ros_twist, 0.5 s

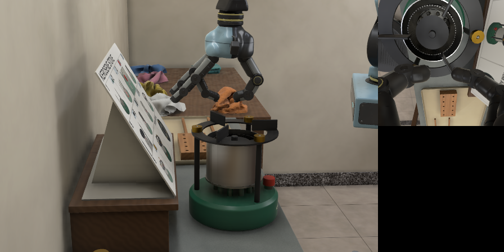R 477 407 1073, 3 1 -100, 96 27 3, 31, tips 0 -28 158, 30 121 161, 0 26 160, -30 125 157. Base. Camera 241 1598 1369, 25 -92 -29, -96 -27 0

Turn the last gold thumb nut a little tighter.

twist: {linear: {x: -0.084, y: -0.094, z: -0.004}, angular: {x: 0.00, y: 0.00, z: -1.11}}
gripper: {position: 0.031}
thumb: {thumb_x: 0.000, thumb_y: 0.000, thumb_z: 0.000}
index: {index_x: 0.000, index_y: 0.000, index_z: 0.000}
middle: {middle_x: 0.000, middle_y: 0.000, middle_z: 0.000}
ring: {ring_x: 0.000, ring_y: 0.000, ring_z: 0.000}
cmd_vel: {linear: {x: 0.000, y: 0.000}, angular: {z: 0.000}}
